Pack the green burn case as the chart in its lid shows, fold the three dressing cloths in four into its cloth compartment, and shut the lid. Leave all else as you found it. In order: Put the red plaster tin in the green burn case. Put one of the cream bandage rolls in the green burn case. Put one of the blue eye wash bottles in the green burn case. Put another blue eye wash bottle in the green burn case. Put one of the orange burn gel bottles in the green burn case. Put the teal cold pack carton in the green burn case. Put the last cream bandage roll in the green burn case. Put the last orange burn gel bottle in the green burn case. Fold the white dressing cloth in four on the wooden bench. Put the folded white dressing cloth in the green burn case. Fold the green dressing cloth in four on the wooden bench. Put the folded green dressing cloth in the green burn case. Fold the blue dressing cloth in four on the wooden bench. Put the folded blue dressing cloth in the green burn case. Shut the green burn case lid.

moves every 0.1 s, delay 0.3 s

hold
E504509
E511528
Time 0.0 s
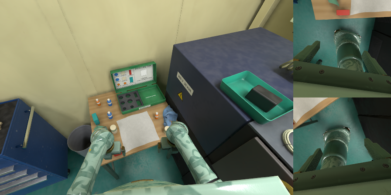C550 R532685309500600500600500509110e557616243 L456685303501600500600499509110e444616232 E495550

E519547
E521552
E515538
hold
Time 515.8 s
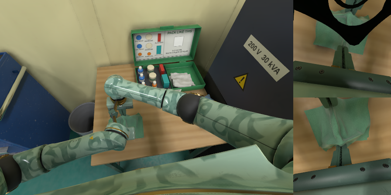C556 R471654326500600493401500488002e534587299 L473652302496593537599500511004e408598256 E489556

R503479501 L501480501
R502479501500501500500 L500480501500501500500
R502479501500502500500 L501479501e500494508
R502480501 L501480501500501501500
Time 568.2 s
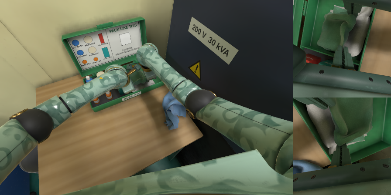C556 R502642376503596526463477590002e541586301 L480641366517583553540543419004e425581281 E489556

R501500499
hold
hold
hold
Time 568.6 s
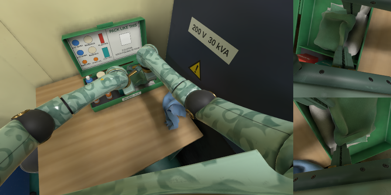C556 R503643375503597524463478591002e540586301 L481642365517584552540542419004e426582281 E489556

R500499499500500500505 L500499499500501500510
L500499499500501500504
R500500499500500500505 L500499499500500500497
R501499499 L501499499500500500505
R501499499500500500505
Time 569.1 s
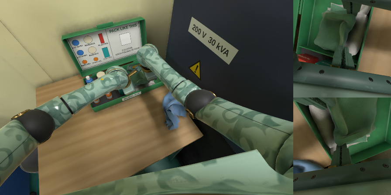C556 R503643375503597524463478591004e540586301 L481642365517584552540542419014e426582281 E489556

R501498499 L501499499500500500505
R500498499500500500504 L501498499500500500509
R500498499 L501498498
R500498498 L500498498
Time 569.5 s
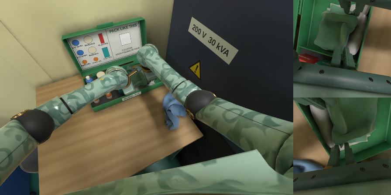C556 R503643374503597524463479591013e540586301 L481642365517584552540542418009e426582281 E489556

R501497498 L500498498
R502496498 L501496498
R502495497 L502495497
R502494496 L502494496
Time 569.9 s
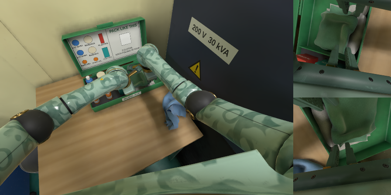C556 R503643374503597524463479591017e541587300 L481641364517584552540542418018e425582281 E489556

R502493495 L502493495
R502492494 L502492495
R502491494501500500500 L502491494
R503490494 L501490494
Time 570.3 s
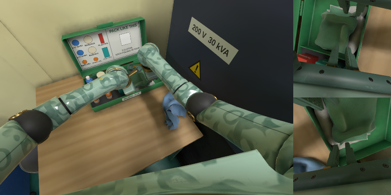C556 R504640373503597524463478591017e542589299 L481639363517584552540542418018e424582281 E489556

R504489494501499501500 L501489492499500499500
R504487494501498502500e510507496 L500487491
R504485493502498502500e510508495 L499486490498501498500
R504483492502498503500e508508493 L498485490497501498500
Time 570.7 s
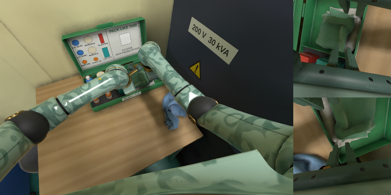C556 R505637371503597525463478590017e543591297 L482636361517584552540542418018e422582280 E489556

R504483492502498503500 L498484490497501498500
R505484493502498503500 L498485490498501498500
R504486494502498502500 L499487491498501498500
R503488494502498502500 L498489492
